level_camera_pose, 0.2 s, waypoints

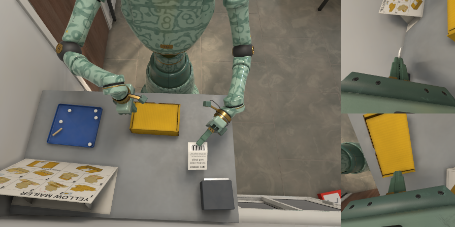R -160 880 374, 17 99 -1, -6 0 -100, 0. L 108 883 231, -67 21 -71, 0 96 29, 0. Base. Camera 1029, -1 93 37, 100 1 0
R460720343517599499494500400000 L527721308433521429500596529000 B500500500

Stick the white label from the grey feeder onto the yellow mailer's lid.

L517720317432521430500596529000
